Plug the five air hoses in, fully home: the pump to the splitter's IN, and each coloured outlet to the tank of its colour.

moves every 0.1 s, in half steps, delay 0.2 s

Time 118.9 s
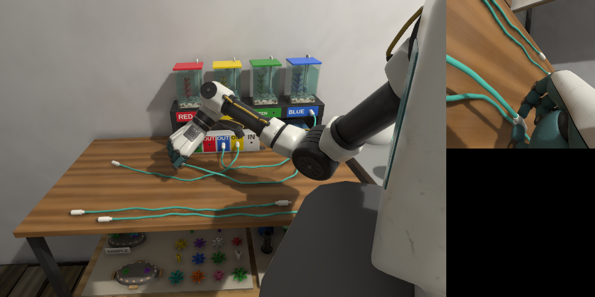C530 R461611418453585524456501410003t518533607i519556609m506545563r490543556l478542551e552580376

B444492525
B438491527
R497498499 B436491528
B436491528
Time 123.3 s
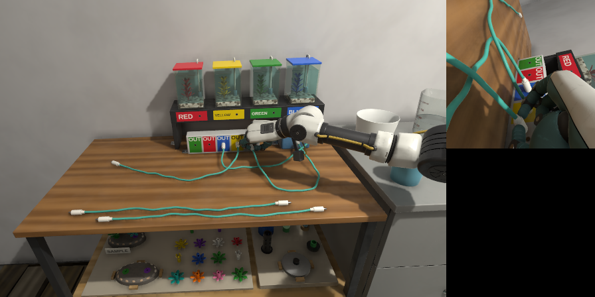C530 R517613447476578558404474494002t517533607i519556609m506545563r490543556l478542551e610576367

hold
Ri502489492m500500501
hold
hold
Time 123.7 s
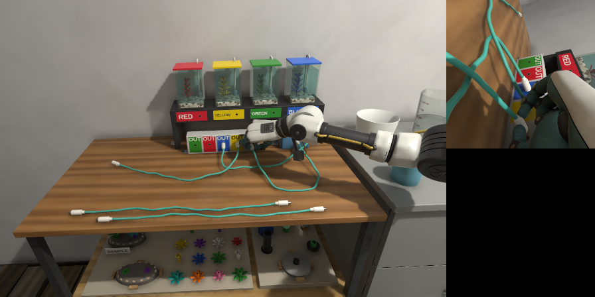C530 R517613447476577558404474494003t516533607i519556609m506546562r490543555l478542550e610576367

R504496499
R507496503
R506496508
R502496511
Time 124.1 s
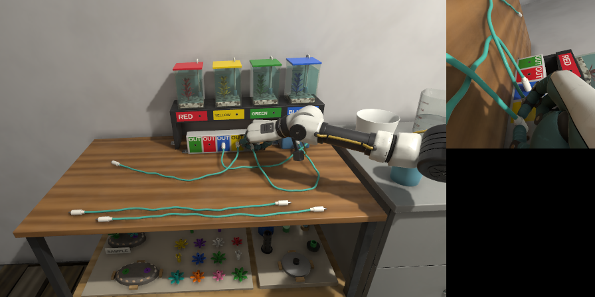C530 R517613447476578558404474494003t516533607i519556609m506546563r490543555l478542550e610576367

R501494512
R501496509
hold
R501494502t501508495i503487491
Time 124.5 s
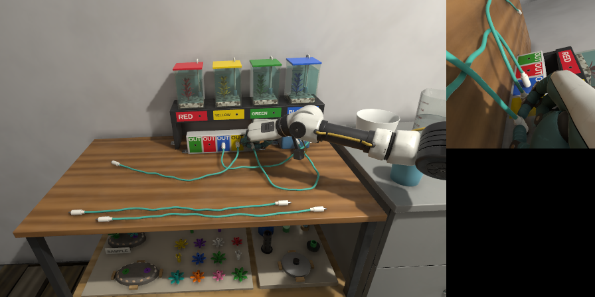C530 R518613449476578558404474494003t516533607i519556609m506546563r490543555l478542550e609575368

Rt501510494i503485490
Rt502512493i504484489
Rt501514491i504482487
Rt501516490i504481486
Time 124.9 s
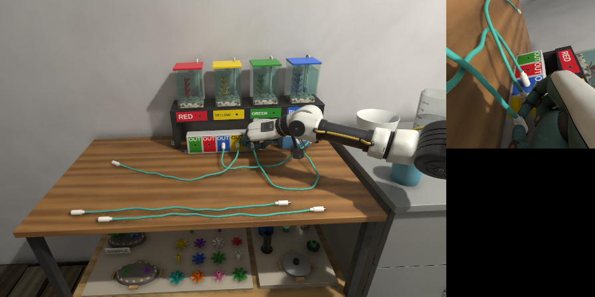C530 R517613450476578558404474494003t517533607i519556608m506546563r490543555l478542550e609575368

R503496501t503522485i506476481r500500501
Rt503523484i506476479
R504496502503498501500i506475479
R503494505506494501500
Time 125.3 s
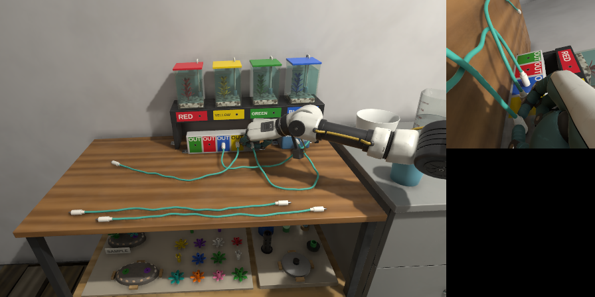C530 R517613450476578558404474494003t517533607i519556608m506546563r490543555l478542550e609575368

R504494509507490500500
R504494512507488500500
R505494514509488499500
R506496515509488499500t500524482i506476480
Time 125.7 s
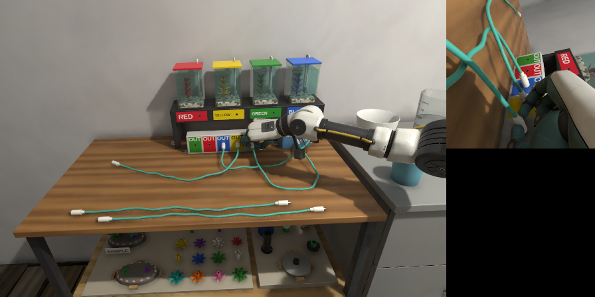C530 R517613450473576559404474490003t519533608i519556608m506546563r490543556l478542551e609574369

R507496517510488500500
R505494518508488502500
R506490515507492500500
Rt499523483i505476483
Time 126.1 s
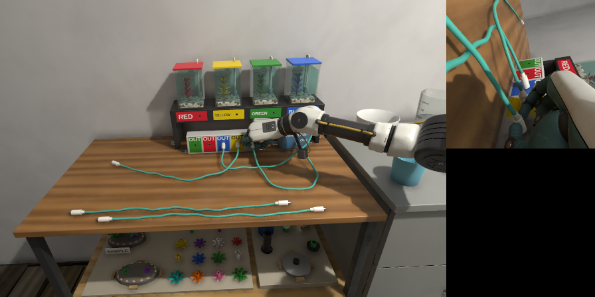C530 R517613452467573561405475480002t522534607i519556607m506546563r490543556l478542551e610572371

R505490514504498499500
hold
Ri505476481
hold
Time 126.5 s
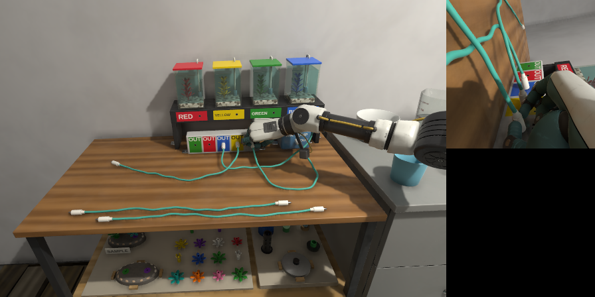C530 R517613452466571561406475476002t524534606i519556608m506546563r490543556l478542551e610571372

hold
hold
hold
R505494507t498518490i504480486
R503496501t498506497i501492496
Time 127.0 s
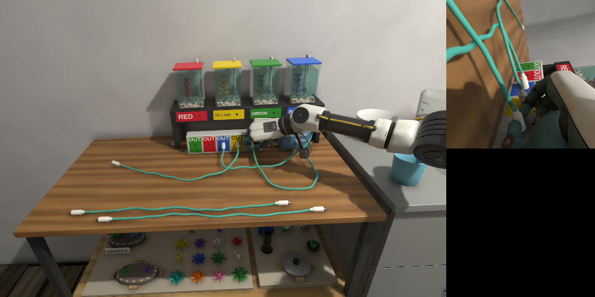C530 R517613452465571561406475476001t524535606i519556608m506546563r490543556l478542551e610571372

R502496499t500499500i500501500
R502498496500502500500t500497500i500503500
R501500487497512499500t501494501i500505500
R500502476493522500500t496494501i499507500m500499505r500498503l500499504
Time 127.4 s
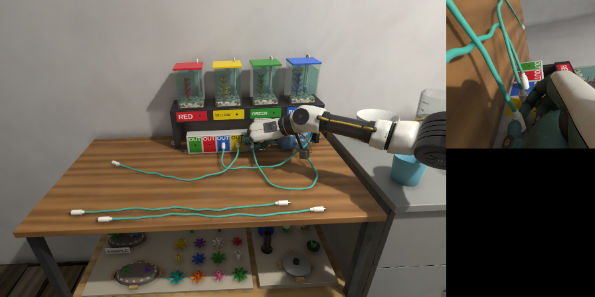C530 R517613452466571562406475476003t524534606i519557608m506546563r490543556l478542551e610572372

R500502468493528500500t495498500i499507499m500498507r500499503l500499503
R500498471494528502500t494501500i499503500m500498507r500498507l501498506
R500498478496520501500m500500506r500500504l500500503
Rm500500505r500500504l500500503
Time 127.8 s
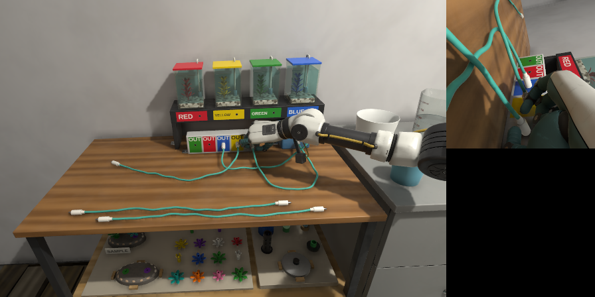C530 R518614449475574563404475491011t521528607i518565608m506544568r490542559l478541554e611576367

Ri500499500r500500502l500500502
Rr500500502
hold
Rr500499501l501500501
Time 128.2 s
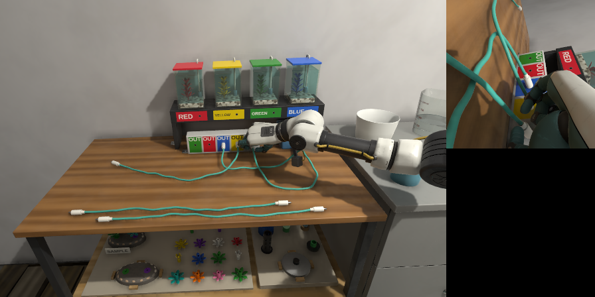C530 R518614447479575563403474498009t518530607i518564608m506543574r490541564l478540558e610578364

Rr500499501
hold
R502496499r500500501l500499501
R504496502r500500501
R505496504501502502500
R504496502
hold
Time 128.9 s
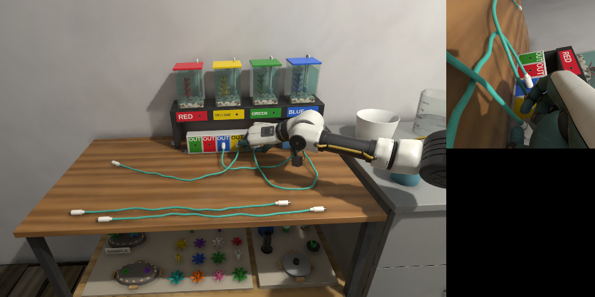C530 R518614447479575563403475498009t518530607i518564608m506543574r490540566l479539559e610578364

hold
Rt500505500i501495500
hold
Ri501495500
Ri500495500
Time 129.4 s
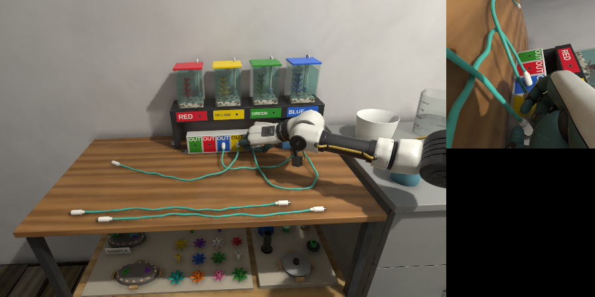C530 R518614448479574563403474498008t518531607i518563608m506543574r490540566l479539560e610578364

Ri500495500
Rt499501500i500495500
Rt499502500
Rt499499499i500499499
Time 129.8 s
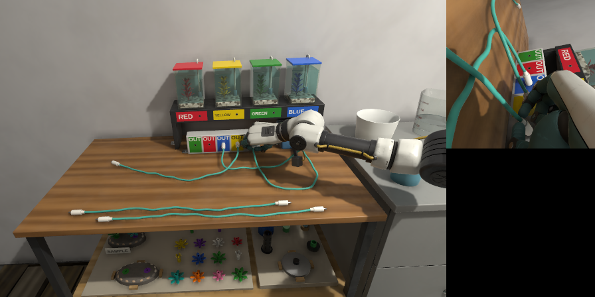C530 R518614448479574563403474498000t518535607i518556608m506544574r490540566l479539560e610578364

Rt500504497i501495497m500500499r500500499l500500499
Rt501508495i502491494m500500497r500500497l501500497
Rt502511494i503488493
R502494499m500500497r500500497l501501497
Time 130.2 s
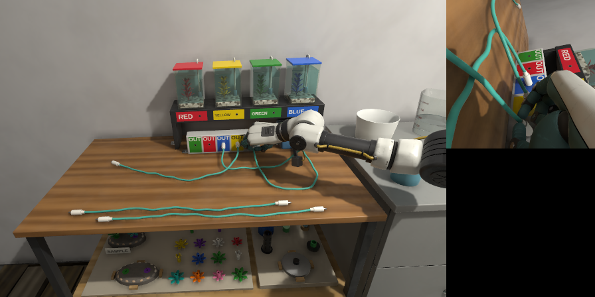C530 R518614448479574563403474498000t517535606i519555608m506543573r490540566l478539559e610578364

Rm500500497r500500497l501501497
R502494503t501507497i502492496m500500497r500500497
R502494506t501508496i502491495m500500497r500500497l500500498
R502494511t501509495i502490494m500500497r500500497l500500498
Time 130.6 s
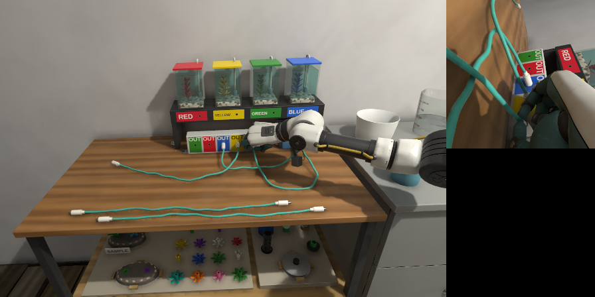C530 R518614448479574563403474498000t518536606i519554608m507544569r490540562l479540555e610578365

R502492511t501511495i501489494m500500497l500500498
R502492513m500500497r500501497l500501498
R502490518m500500497
R504488519m500501498
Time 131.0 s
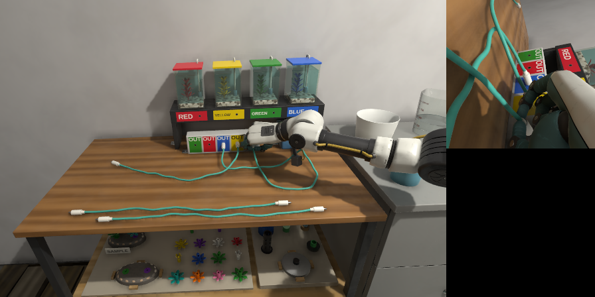C530 R518614448479575563403474498000t519536605i521553607m507544566r490540559l479540553e609578365

R505486521
R506486523t500510496m500501499r499501499l500501499
R505488521
R508488519
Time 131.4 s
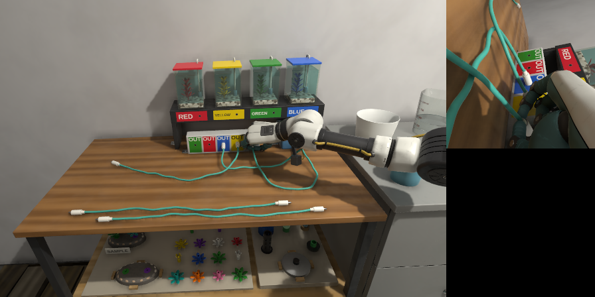C530 R518614449479575563404474498000t519537605i520553607m507544563r491541557l479541552e608577365

Rr500502499
R508488522
hold
hold
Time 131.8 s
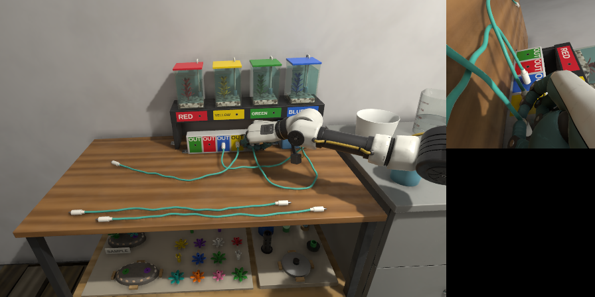C530 R518614449478575562404474498000t519537605i520554607m507545563r490543556l478542551e608577366

R505492504
R502492489t499506498i500494497m500499502r500499502l500499501
R501476480t499499500i499502499m500499506r500498506l501498505
R501454477t499494501i498509499m500497509r500499506l501498508
R499426477502498499500t500493502i499509499m500499508r500498508
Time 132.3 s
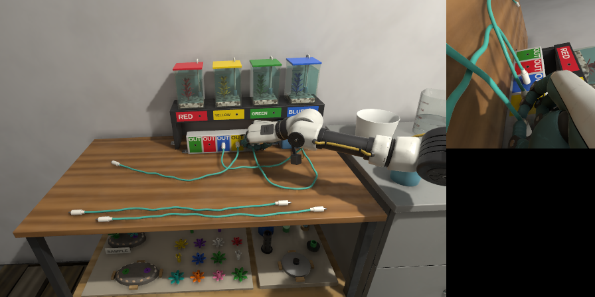C530 R518614449479574563403474499000t518537605i519554608m507544564r490543557l478541551e610578365

R497410478501498494500t500494501m500500503
R495396482t500498500m500500502l500500502
R493386486498500494500i500500501m500501502
R492382488500500493500i500499500
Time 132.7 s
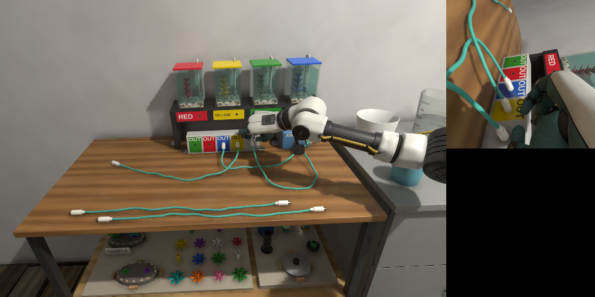C530 R518602446480574564403475498008t517531607i518563608m507543572r490540565l479539559e613577367

R492380488499500491500
R489380488500500490500
R486392490500500486500
R480456492502500482500
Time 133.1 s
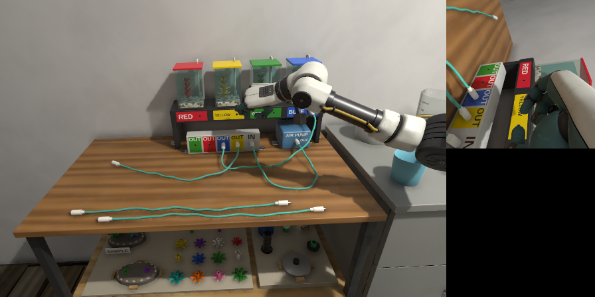C530 R516580443483575563402480498008t517530606i518563608m507543574r490540566l479539560e610572372

R477528494500500478500
R481586496499500481500
R487596499501500487500
R493596497502500492500
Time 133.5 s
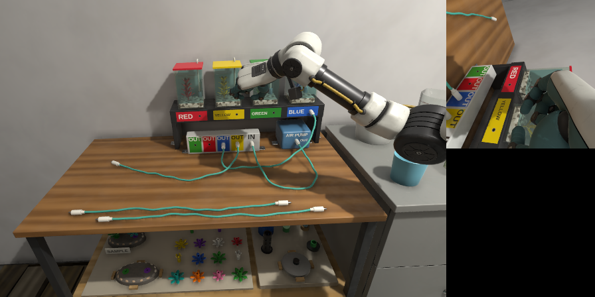C530 R513571442492577564400492497008t517530606i518563608m507544574r490540566l479539560e598568371

R496582498501500494500
R496570498
R496554498501500497500
R499532498
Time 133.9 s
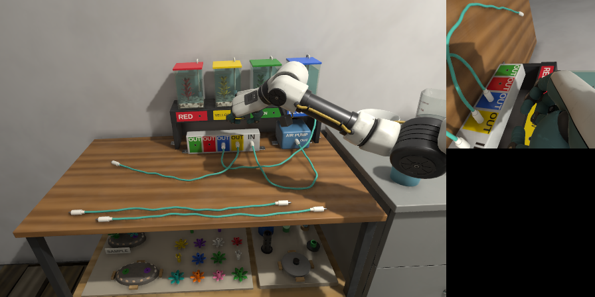C530 R511590442498577564400499497008t517530606i518563608m507544574r490540566l479539560e595572366

R501508497
hold
hold
hold
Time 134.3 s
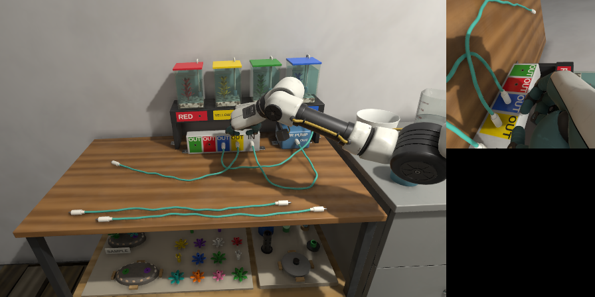C530 R510598443499577564400501497008t517530606i518563608m507544574r490540566l479539560e594574364

B503500500
B512501500
B523501500
B531502500
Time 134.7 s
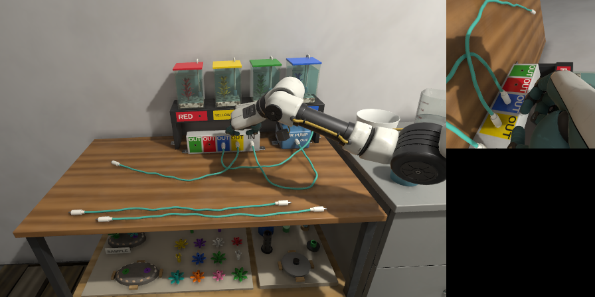C530 R510598442499577564400500497008t517530606i518563608m507544574r490540566l479539560e594574364

B533502501
B528502501
B518501501
hold
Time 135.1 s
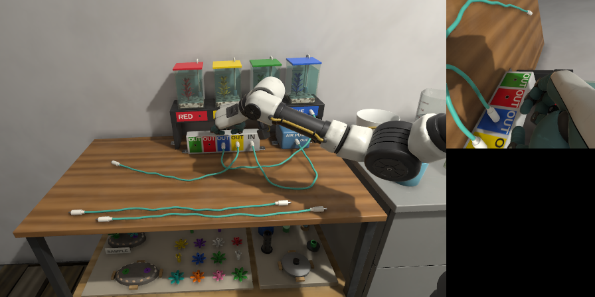C530 R496598446499577563400501497008t517530606i518563608m507544574r490540566l479539560e582574367

hold
hold
hold
hold
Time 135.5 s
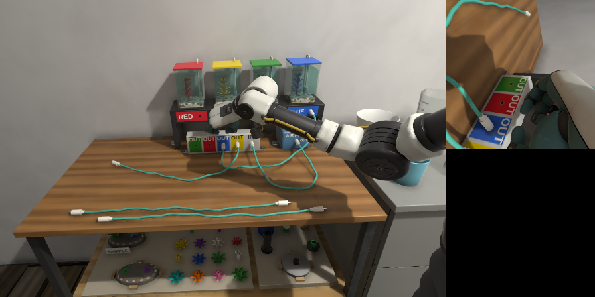C530 R495597447498577564400500497008t517530606i518563608m507544574r490540566l479539560e579574368

hold
hold
hold
hold
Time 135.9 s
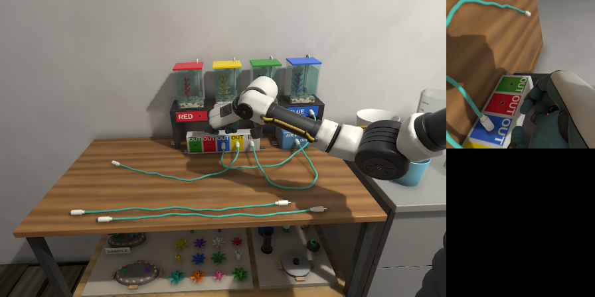C530 R494598447499577564400501497008t517530606i518563608m507544574r490540566l479539560e578574368

hold
hold
R498510494501500494500
R498524489501502487500
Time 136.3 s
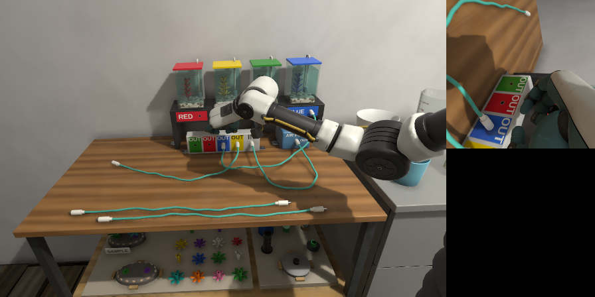C530 R494598447499577564400500497008t517530606i518563608m507544574r490540566l479539560e578574368

R496536488500502486500
R499534491500500490500
R501532494501500494500
R504526499
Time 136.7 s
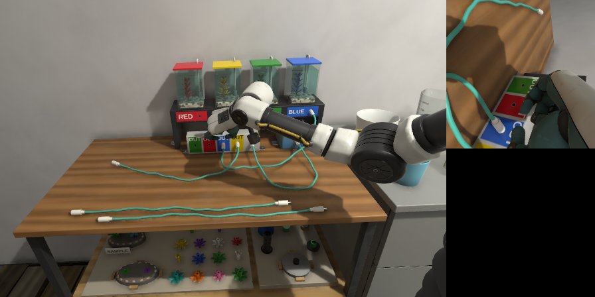C530 R494603445505577564400508498008t517530606i518563608m507544574r490540566l479539560e575574366

R504514502501500497500
hold
R501494497500500500500
hold
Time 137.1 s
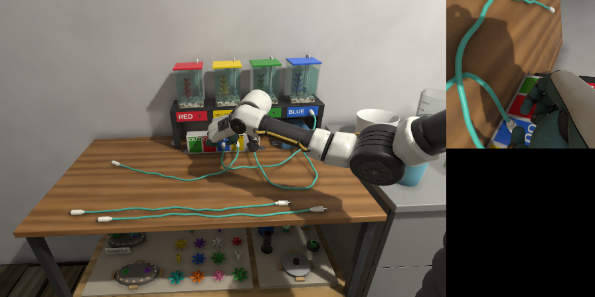C530 R494609446507577564401510498008t517530606i518563608m507544574r490540566l479539560e574574365

hold
R502508499
R503518501
R503526501
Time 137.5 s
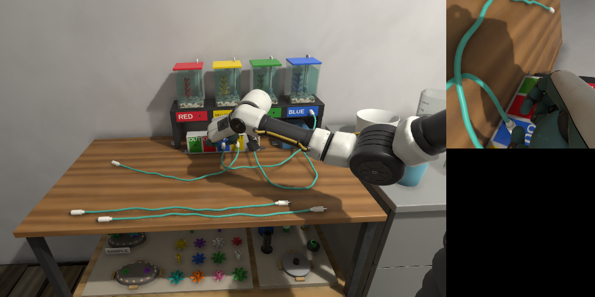C530 R494609446506577564401510498008t517530606i518563608m507544574r490540566l479539560e574574365

R504522502
R503514501
hold
hold
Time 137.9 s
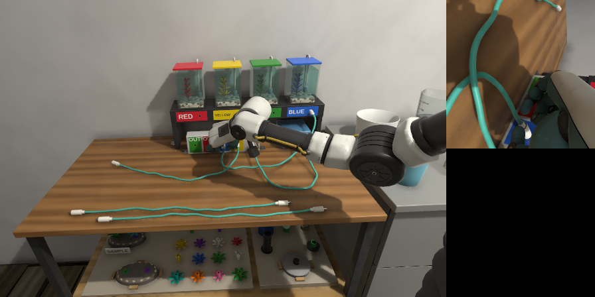C530 R494614447506577564401510498008t517530606i518563608m507544574r490540566l479539560e573575364

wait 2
R503492501
R502490503t500505500i500495500
R502490503501500502500
Ri500495500
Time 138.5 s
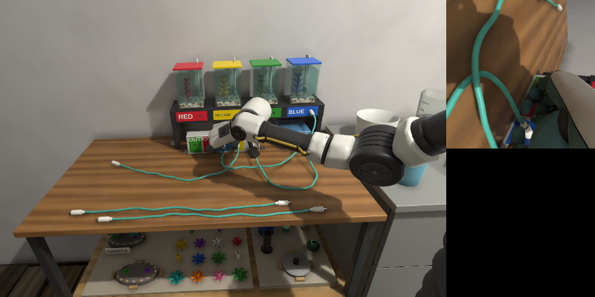C530 R494614447506577564401510498008t517531606i518563608m507544574r490540566l479539560e573575364

Ri500495500
Rt500501500i500495500
Rt500501500i501495500
Rt500502500i500500499
